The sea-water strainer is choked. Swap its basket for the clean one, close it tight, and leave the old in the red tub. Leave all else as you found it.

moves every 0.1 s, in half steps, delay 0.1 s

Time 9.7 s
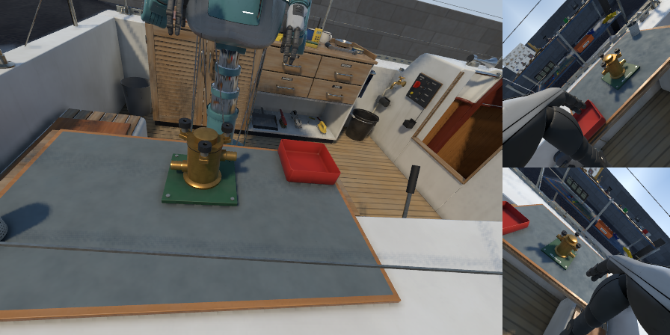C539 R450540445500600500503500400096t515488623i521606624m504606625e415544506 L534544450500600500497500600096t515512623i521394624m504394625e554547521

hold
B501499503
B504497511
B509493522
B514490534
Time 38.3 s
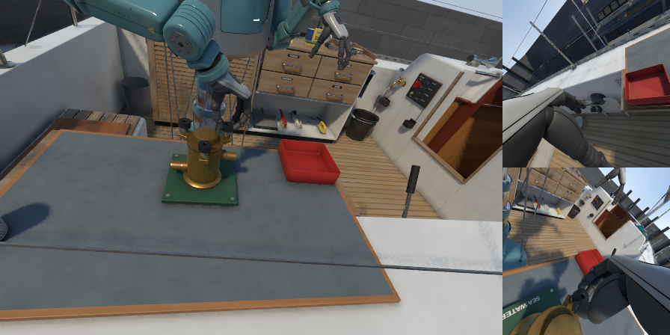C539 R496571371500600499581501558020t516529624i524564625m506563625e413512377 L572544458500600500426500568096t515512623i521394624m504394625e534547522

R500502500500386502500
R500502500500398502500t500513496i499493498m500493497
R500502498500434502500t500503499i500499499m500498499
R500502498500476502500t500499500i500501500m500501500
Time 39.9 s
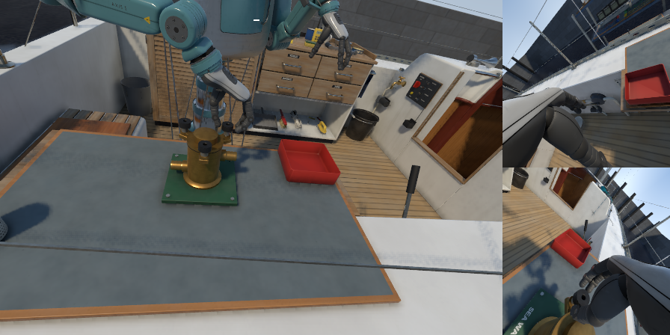C539 R496572371500600500600501491033t516523624i524571625m507572625e403518388 L572544458500600500426500568096t515512623i521394624m504394625e534547522

R500500496498608500500
R500500498498608500500
R500500502500608500500
R502500504500600500500t500505500i499498501m500497500
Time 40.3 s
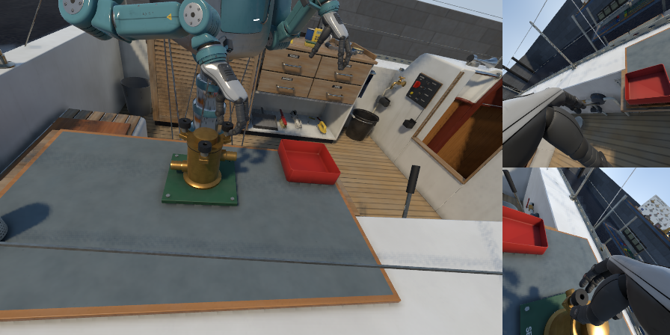C539 R496572370500600500563500422034t515522625i524571625m507572625e411537410 L572544458500600500426500568096t515512623i521394624m504394625e534547522

R502500504500568502500t500507500i499493501m500495500
R502500504500534502500i500496500m500495500
R502500502500514502500t500501500i500494500m500495500
Rt500502499i500499500m499500500
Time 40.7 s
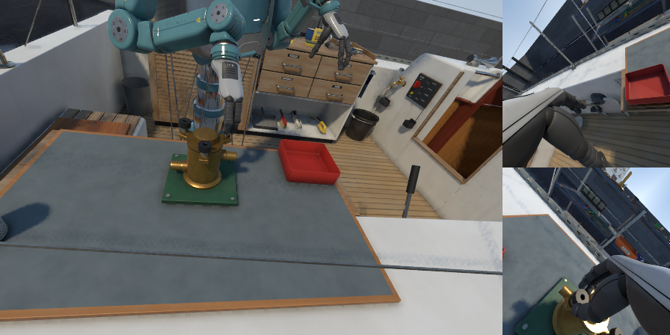C539 R496571371501600500516500401025t515527625i524566626m507567625e427545421 L572544458500600500426500568096t515512623i521394624m504394625e534547522

Rt501509498i499496499m500498499
Rt502518494i499492497m500494497
R500500500500488500500t503525492i499489496m500490496
R500500498500448500500t503523492e441478461
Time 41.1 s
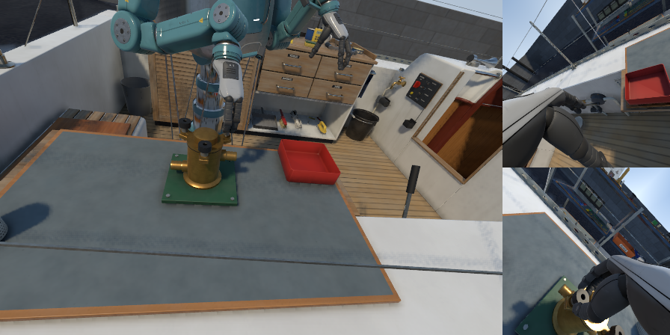C539 R496572371500600500514500401021t514529624i523564625m507565625e428545422 L572544458500600500426500568096t515512623i521394624m504394625e534547522

R500500496500408500500i498489497
R500500498500390500500t503523492i498490497
R502502498500386500500
R502502500502384500500
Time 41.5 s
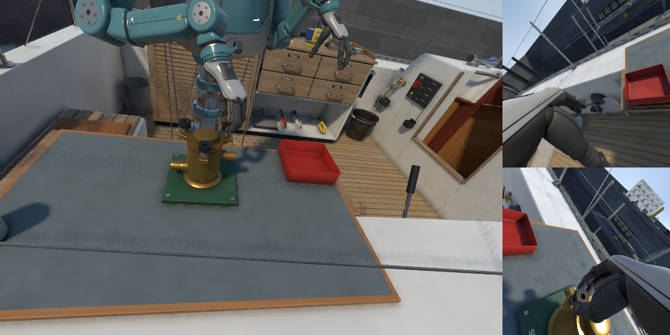C539 R496572371499600500565500424019t515529624i524563625m507564624e411537410 L571544458500600500426500568096t515512623i521394624m504394625e534547522

R500502500502386500500
R500502500502390500500
R500502498502396500500
R500502498502396500500
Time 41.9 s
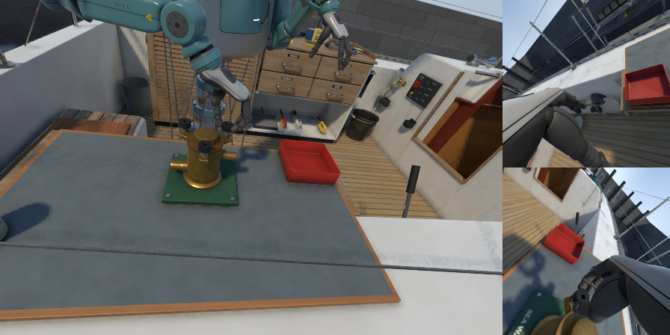C539 R496571371499600499600501497019t515529624i524563625m506564624e403516387 L571544458500600500426500568096t515512623i521394624m504394625e534547522

R500502498502392500500
R502502498502388500500
R502502500502390500500t500522493
R500498500500424500500
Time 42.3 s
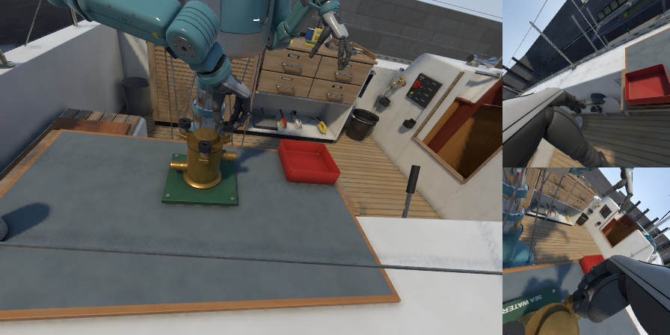C539 R496571370500600500574500568019t516530624i524564625m507564624e416514377 L572544458500600500426500568096t515512623i521394624m504394625e534547522

R500492500500466500500
R500490500
R500488500
R500488500
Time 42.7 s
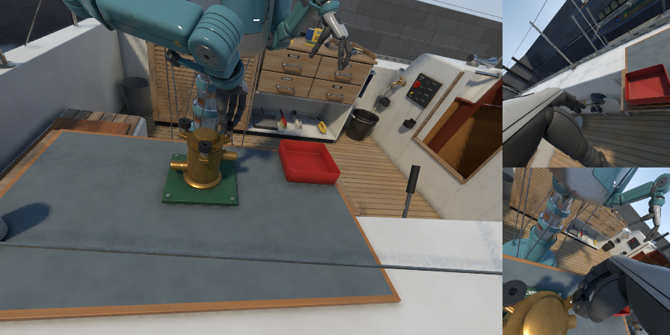C539 R496570370500600500546500589019t514530624i524564625m507564624e424515375 L572544458500600500426500568096t515512623i521394624m504394625e534547522

R500488500
R500490500
R500494500
hold
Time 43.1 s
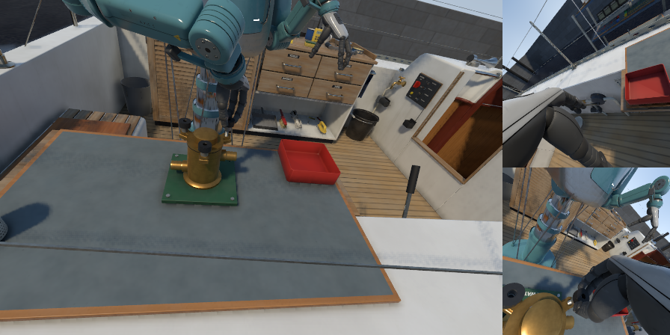C539 R496568370500600500546500589019t514530624i524564625m507565624e424514374 L572544458500600500426500568096t515512623i521394624m504394625e534547522

hold
R507490505500502502500
R513484510500508500500
R524498517500536500500
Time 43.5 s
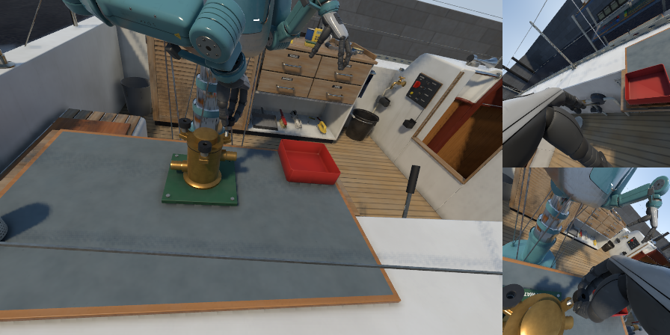C539 R496567371500600500547500588019t514530624i524564625m507565624e424514374 L572544458500600500426500568096t515512623i521394624m504394625e534547522

R533518524500566500500
R542532531500582500500
R544538533500586498500
R542544531500588498500e479540545
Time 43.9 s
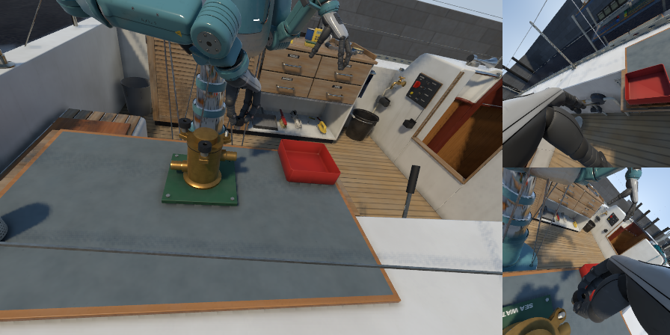C539 R503569375499600500578501563019t514530624i524564625m507565625e419516378 L572544458500600500426500568096t515512623i521394624m504394625e534547522

R540550529500588498500e491556558
R540562527500586498500e506574578
R538578528498584498500
R531592520498576498500
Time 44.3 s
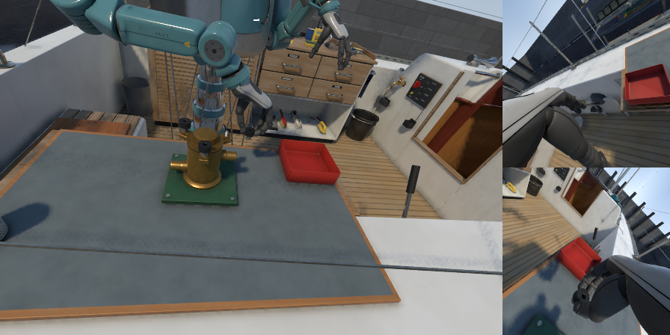C539 R512581382499600501600501504019t514530624i524564625m507565625e418528390 L572545458500600500426500568096t515512623i521394624m504394625e534547522

R522596515498566498500t503522492
R511580509498548500500
R503560506498532500500
R500542502498516500500
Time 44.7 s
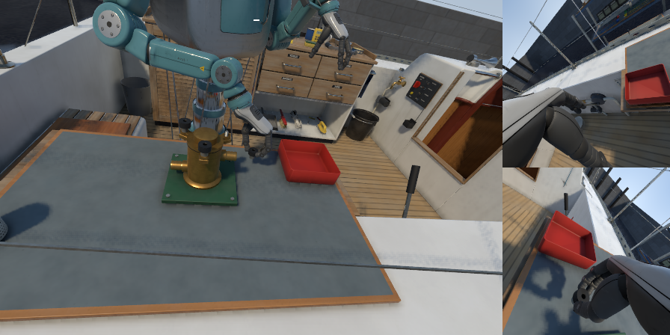C539 R517599385500600501591500457019t514530624i524564625m507565625e425542411 L572544458500600500426500568096t515512623i521394624m504394625e534547522

R500528502t502516495i499491498m499493497
R500514500t501505499i500497499m500497499
R500506500t500499500i500501500m500501500
Rt500499500
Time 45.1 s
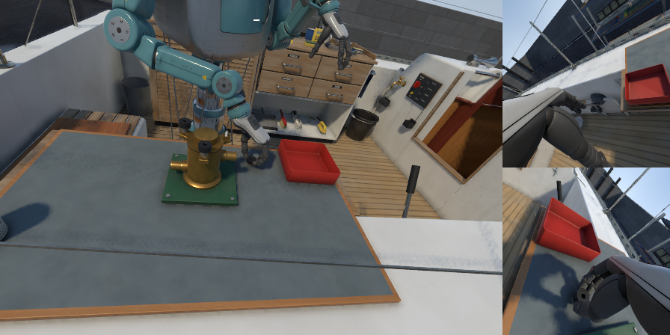C539 R517605385500600500587500451020t515530624i525564625m506565625e427544415 L572544458500600500426500568096t515512623i521394624m504394625e534547522

Rt500499500i499502500m500502500
Rt500498500i500502500m500502500
Rt500494500i500506500m500506500
Rt500492500i500507500m500507500
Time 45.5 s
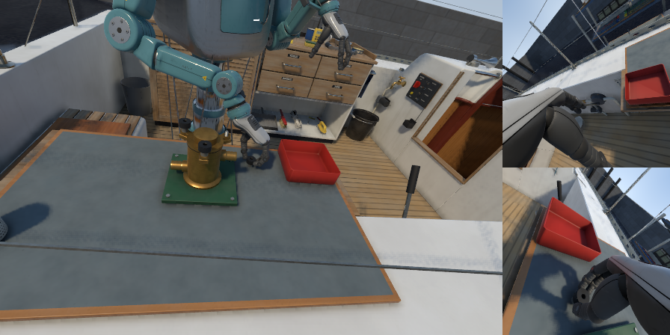C539 R517606385500600500587500451024t514527624i524567625m506567625e427544416 L572544458500600500426500568096t515512623i521394624m504394625e534547522

Rt501494500m500504500
hold
hold
hold
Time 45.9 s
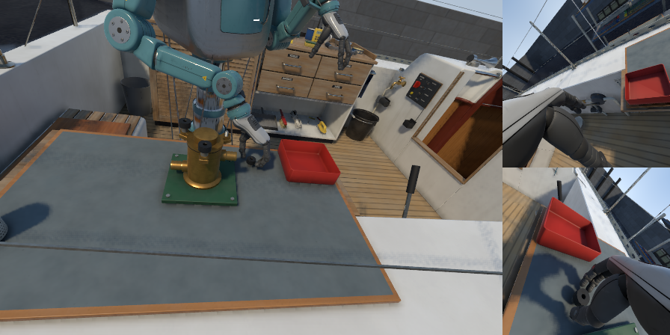C539 R517606385500600500587500451038t515520624i524573625m506573625e427544416 L572544458500600500426500568096t515512623i521394624m504394625e534547522

R500482500500502500500
R498460500500506500500
R494434499500516500500
R489412495500526500500
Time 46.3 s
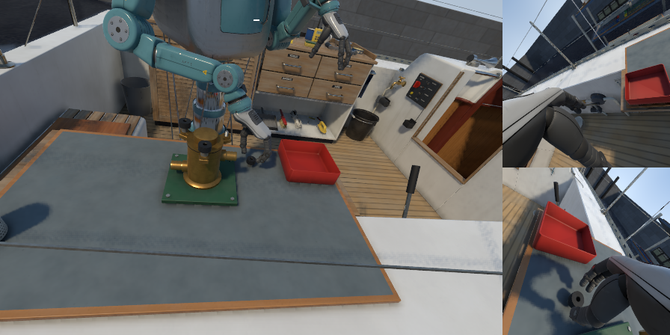C539 R517600385500600500586500448038t515520624i524574625m506573625e426544416 L572544458500600500426500568096t515512623i521394624m504394625e534547522

R479398491500532500500
R464396486500538502500
R445404481500546502500
R430416474500556500500
